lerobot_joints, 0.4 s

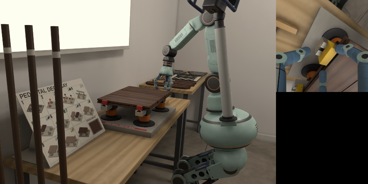R joints 19 -6 130 21 48 -122, 302 -50 154, 5 20 -98, 2 98 20, 62, tips 0 -35 145, 35 18 146, -35 23 143. Torso joints 140. Base. Camera -100 1584 499, 33 -92 -22, -94 -34 5
{"j1.pos": 19.1, "j2.pos": -6.0, "j3.pos": 129.8, "j4.pos": 21.2, "j5.pos": 48.4, "j6.pos": -121.9, "grip.pos": 43, "thumb_x.pos": 0.0, "thumb_y.pos": -34.9, "thumb_z.pos": 145.5, "index_x.pos": 35.3, "index_y.pos": 18.1, "index_z.pos": 146.0, "middle_x.pos": -35.2, "middle_y.pos": 22.7, "middle_z.pos": 143.1, "t1.pos": 140.4, "forward.pos": 0.0, "left.pos": 0.0, "turn_left.pos": 0.0}

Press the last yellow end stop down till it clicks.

{"j1.pos": 17.6, "j2.pos": -4.1, "j3.pos": 129.7, "j4.pos": 18.5, "j5.pos": 47.4, "j6.pos": -119.0, "grip.pos": 49, "thumb_x.pos": 0.0, "thumb_y.pos": -42.9, "thumb_z.pos": 146.7, "index_x.pos": 36.7, "index_y.pos": 21.5, "index_z.pos": 147.0, "middle_x.pos": -37.2, "middle_y.pos": 21.2, "middle_z.pos": 146.9, "t1.pos": 139.9, "forward.pos": 0.0, "left.pos": -0.1, "turn_left.pos": 0.0}
